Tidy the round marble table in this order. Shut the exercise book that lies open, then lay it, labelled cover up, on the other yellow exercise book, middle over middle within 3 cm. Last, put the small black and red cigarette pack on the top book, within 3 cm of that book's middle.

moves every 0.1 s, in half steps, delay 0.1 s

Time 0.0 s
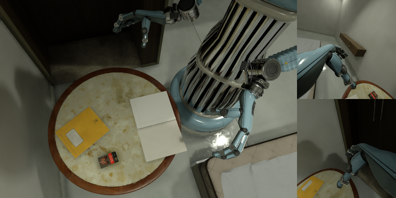C566 R491678396460566436416502554108t516523626i525655627m507655627r489656622l472656603e569621468 L559665297417556493491499600108t516477626i525345627m507345627r489344622l472344603e661632370

hold
Ri499500500m500498500
Ri497500500m499478502r500488503l500497502
Ri494500500m498444491r499453501l502470515
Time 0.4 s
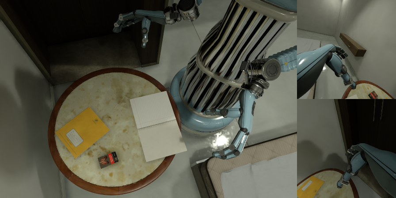C566 R491678396460566436416502554108t516523626i524655627m507653627r489655623l472656603e569621468 L559665297417556493491499600108t516477626i525345627m507345627r489344622l472344603e661632370

Ri493500500m500429471r500422477l507429508
Rm502443455r502427450l509415472
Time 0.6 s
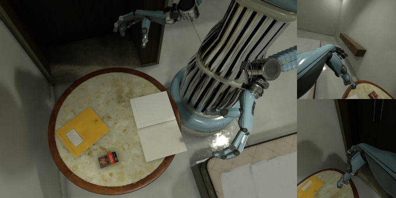C566 R491678396460566436416502554094t516523626i520655627m505611623r488621625l473635615e569621468 L559665297417556493491499600108t516477626i525345627m507345627r489344622l472344603e661632370

Rr502460454l504444448
Ri499500500m501491484r502488474l502480459
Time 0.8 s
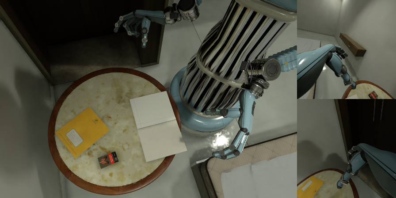C566 R491678396460566436416502554076t516522627i517655627m507574591r489568588l479568596e569621468 L559665297417556493491499600108t516477626i525345627m507345627r489344622l472344603e661632370

Rt500499500m500498495l500498481
Rt500499499m500499498r500499497l501499493
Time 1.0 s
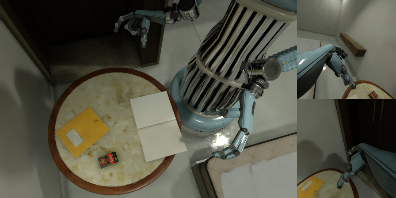C566 R491678396460566436416502554073t516523627i516655627m507570583r490563574l479561569e569621468 L559665297417556493491499600108t516477626i525345627m507345627r489344622l472344603e661632370

Rt500500499r500500498l501500496
Rt500501500l501500498
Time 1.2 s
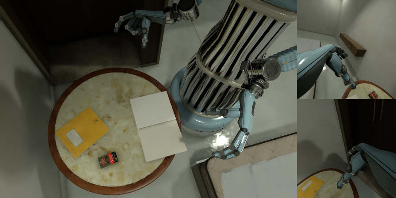C566 R491678396460566436416502554074t516522626i516655627m507569582r491563572l479561565e569621468 L559665297417556493491499600108t516477626i525345627m507345627r489344622l472344603e661632370

Rt500501500i500498500 Lt500499500i500501500m500501500r500501500l500501501
R500498496502494501500t500506501i500488500l501500499 L502502501504500500500t500492502i500512500m500512500r500512500l500508503
R499498487503486502500t500509502i500488500 L505504503509500501500t500490502i500512500l500509503
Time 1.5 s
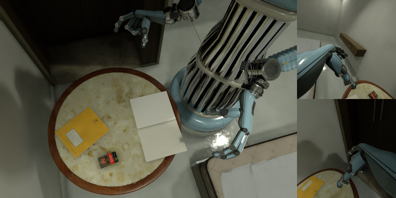C566 R491678396460566436416502554072t516524626i516655627m507569581r491563571l479561564e569621468 L559665297417556493491499600108t516477626i525345627m507345627r489344622l472344603e661632370

R496496481503476502500t500511500i500488500 L510504506514500500500t500490500i500512500m500512500r500512500l500512501
R496494473503468502500t500512500i500488500 L512506508519498500500t500488500i500512500m500512500r500512500l500511499
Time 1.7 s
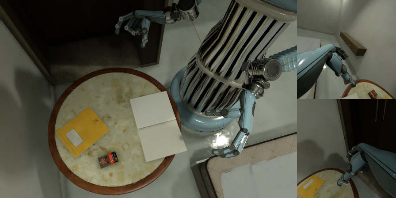C566 R491678395463566435413500550061t516529628i516645627m507569581r491563571l479561563e567620469 L560666297417556495491496599100t516471628i525355627m506355627r489354622l472352607e662632369

R497494472504466505500t500510499i500489500 L512508508521498501500t500490500i500512500m500512500r500512500l500511499
R497494472506466506500t500506500i500495500 L514508509522500500500t500492499i500512500m500512500r500512500l500511499
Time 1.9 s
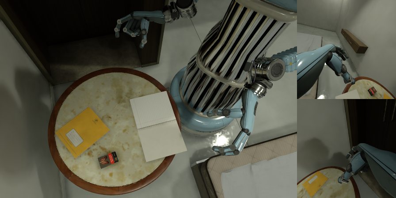C566 R491677392470567432408499539050t516536627i516638627m507569581r491563571l479561563e564618471 L561666298417556498490488599087t516465629i525362627m506361627r489361622l472360607e663632368

R498494470507464504500i500497500e450478523 L514508509522500500500t500494499i500512500m500512500r500512500l500512500
R498492470505464503500t500503498i500499500e444476521 L514508509523500501500t500495499i500512500m500512500r500512500l500512500
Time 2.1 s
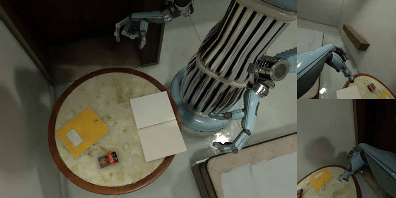C566 R491676389478568430404496527043t516541629i516632627m507569581r491563571l479561563e560616474 L562667299417556503490480597073t516459628i525370627m506370627r489369622l472368606e665631367

R495492471505464503500t500504499 L514508509522500502500t500490500i500512500m500512500r500512500l500512500
R495492471505464503500t500504500 L514510509521500501500t500489500i500511500m500511500r500511500l500505500
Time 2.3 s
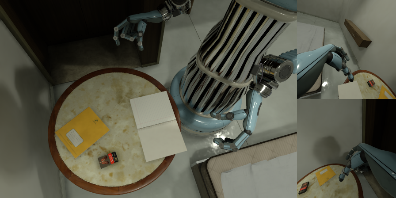C566 R491676385487569429401494513042t516542628i516631627m507569582r491563571l479561563e553614476 L564668301417555507490471595062t516456628i525378627m506378627r489377622l472376606e667630364

R496494469506466506500t500501500i500498500 L514510509522498500500t500488500i500505500m500505500r500505500l500505500
R496494469506466506500t500501500i500497500m500499496r500500497l501500497 L515510507522498500500t500488499i500503500m500504500r500503500
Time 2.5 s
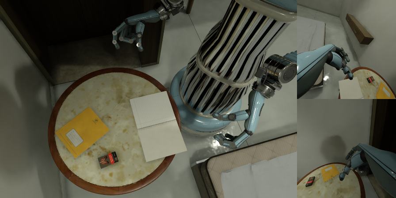C566 R491675382496571429400493499040t516544628i516631627m507569582r491563571l479561563e548611478 L565669302416553512490464593047t516449628i525386627m506385627r489385622l472382606e669630363

R496492469505464503500t500501500i500498500m500500499r499500500l501500499 L513508506522500500500t500489499l500503500e516488475
R496492469505464503500t500503500i500501500m500500501r500500501l501500500 L512508508522500500500t500499500i500503500e515488472
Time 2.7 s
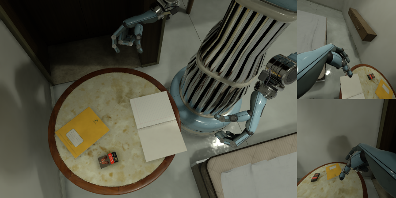C566 R491675378503572431402490485039t516544628i516630627m507569581r491563571l479561562e543609478 L567671303416552515489456589038t516442628i525387627m506387627r489387622l472384606e670629361

R495492466506466506500i500502500e464488496 L514510509522500500500t500495500i500506499m500503499
R495492466506466506500e478496493 L514510509523500501500t500498500i500501500m500501500
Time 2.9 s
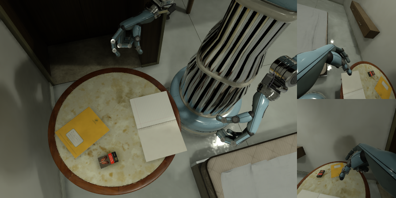C566 R491674375512574433405489471038t517545628i516629627m507569581r491563571l479561562e537607478 L568671304416551520489449585032t516437627i525389627m506389627r489388622l472385606e671628358

R496492469505466503500e479496492 L514508509522500502500t500492499i500502500m500502500
R497492467505464503500t499500500e474496488 L514508509521500501500t500498499i500497500m500498500
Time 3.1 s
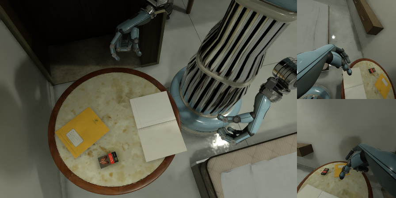C566 R490673371519575437410488459037t517547628i516631627m507569582r491563571l480561562e534606477 L570672305416549524489441580028t516435627i525392627m506390627r489388622l472385606e673627356

R497492467507464504500e470498483 L514510509522498500500
R496494469507466504500 L514510509522498500500
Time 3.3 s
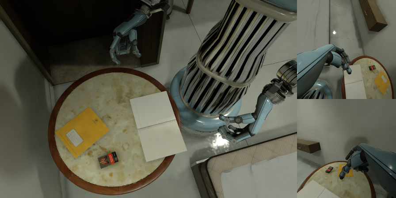C566 R491673368526577442417488446037t517547628i516631627m507569582r491563571l480561562e532606475 L571673307416546528489435575025t516432627i525391627m506390627r489388622l472385606e674626354

R497492467504466505500 L515510507522500500500
R496492465504466505500 L514510509523500501500
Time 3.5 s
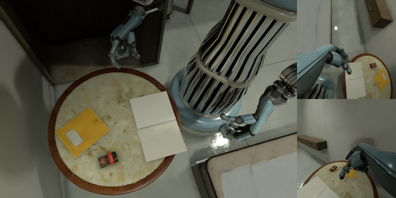C566 R490672364533579448425488435037t516546628i516631627m507569582r491563571l480561562e528606473 L573674308415543531488428569028t516433626i525389627m506389627r489388622l472385606e675625353

R498494466507466504500e464500468 L514510509522500502500
R497492467507466504500e463500465 L514510509521500501500
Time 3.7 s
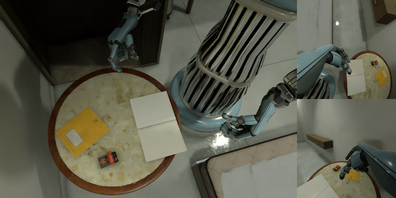C566 R490671361538580454435488425037t516546628i516631627m507569582r491563571l480561562e524606470 L574675309415540534488422562028t516433626i525389627m506388627r489388622l472385606e676624351

R498492470504468505500e465500466 L512508508519500500500
R499494476505474503500e470498469 L510508506514500500500
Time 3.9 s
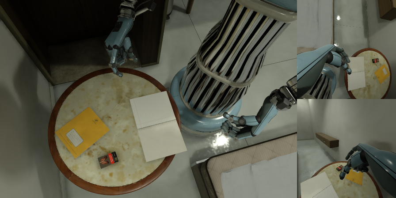C566 R490671357542582461445489417037t516546628i516631627m507569582r491563571l480561562e521606466 L575676310415537537489418555028t516433626i525389627m506388627r489388622l472385606e677623350

R500496486503484502500e481498481 L507504504510500499500
R499498494
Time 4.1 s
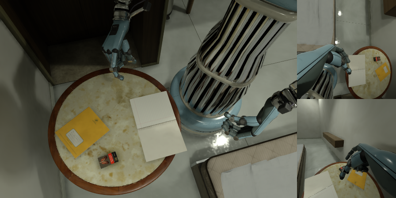C566 R490670355545583467455490411037t516546628i516631627m507569582r491563571l480561562e517606463 L577677311415534539489414550028t516433626i525389627m506388627r489388622l472385606e678622349

hold
L500500500
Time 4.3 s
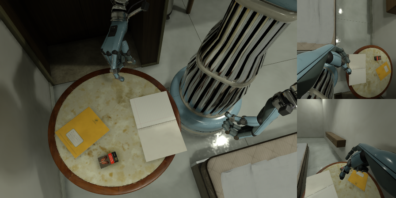C566 R490670354545584469457490410037t516546628i516631627m507569582r491563571l480561562e516606462 L577677311415534540488413548028t516433626i525389627m506388627r489388622l472385606e678622348

hold
R502502501 L500504500
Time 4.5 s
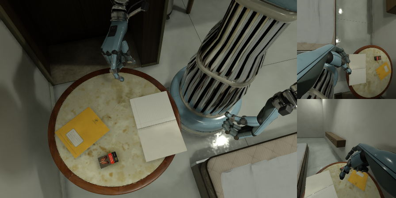C566 R490670354545584469457490410037t516546628i516631627m507569582r491563571l480561562e516606462 L577677311415534540488413549028t516433626i525389627m506388627r489388622l472385606e678622348

R500510500e490500501 L500510500e496514510
R500520500e481504500 L502518501e495530516
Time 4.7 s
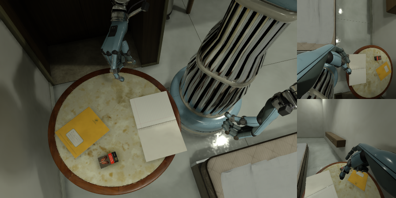C566 R490671354545584469457490410037t516546628i516631627m507569582r491563571l480561562e516606462 L577678311415534540489413549028t516433626i525389627m506388627r489388622l472385606e677622348

R500528500e483512501 L502528501e495540516
R500534500e486522500 L500536500e493546515
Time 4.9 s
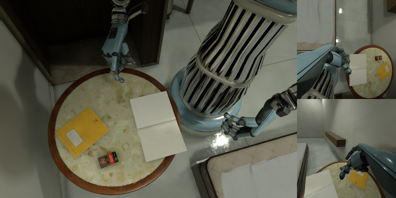C566 R490673354545584469457490410037t516546628i516631627m507569582r491563571l480561562e514607462 L577681311415534540488413549028t516433626i525389627m506388627r489388622l472385606e677625350

R502544501e488530497 L499544502e491550514
R502552501e492536495 L500552500e490552515
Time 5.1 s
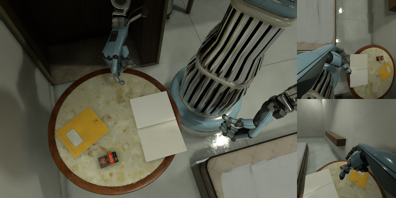C566 R490678354545584469457490410037t516546628i516631627m507569582r491563571l480561562e513609461 L577685311415534540488413549028t516433626i525389627m506388627r489388622l472385606e676630352

R500552500e494538494 L500552500e490550515
R500544500e493536496 L500544500e494546510
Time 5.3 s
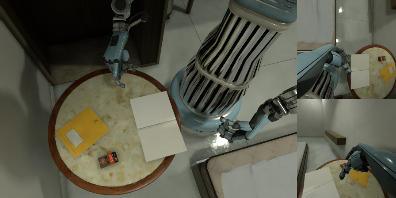C566 R490684354545584469457490410037t516546628i516631627m507569582r491563571l480561562e512613461 L577691311415534540489413548028t516433626i525389627m506388627r489388622l472385606e675636353

R500540500e492532497 L502540501e496544507
R500540500e494532498 L502540501e496544507
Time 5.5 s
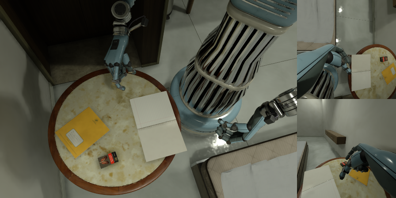C566 R490689354545584469457490410037t516546628i516631627m507569582r491563571l480561562e511617460 L577696311415534540489413549028t516433626i525389627m506388627r489388622l472385606e674641354

R500538500e494532498 L500538500e496544507
R500538500501500498500e494534498 L500538500e494544506
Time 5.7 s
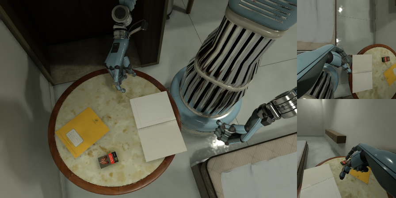C566 R490694354545584469457490410037t516546628i516631627m507569582r491563571l480561562e511621460 L577701311415534540488413549028t516433626i525389627m506388627r489388622l472385606e674646355

R500538500e494534498 L500538500e495544504
R500540500e494534498 L500540500e495544504
